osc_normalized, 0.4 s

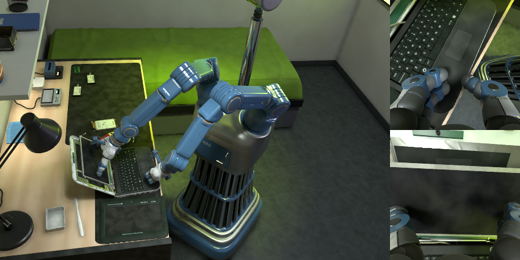R 609 -330 93, 47 -43 -77, -66 -75 2, 115, tips 0 -84 108, 15 82 110, -15 82 110. L 493 -104 47, -9 -54 -84, -98 20 -3, 19, tips 0 22 116, 15 -20 117, -11 -19 116. Camera 1386 570 1324, -65 -37 -67, -56 82 9

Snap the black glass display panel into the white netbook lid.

[0.016, -0.050, -0.027, 0.000, 0.000, 0.000, -1.00, 0.000, -0.006, -0.008, 0.001, 0.006, -0.004, 0.000, 0.000, 0.000, 0.000, 0.000, 0.000, 0.000, 0.000, 0.000, 0.53, 0.000, 0.000, 0.000, 0.000, 0.000, 0.000, -0.020, -0.005, -0.005]
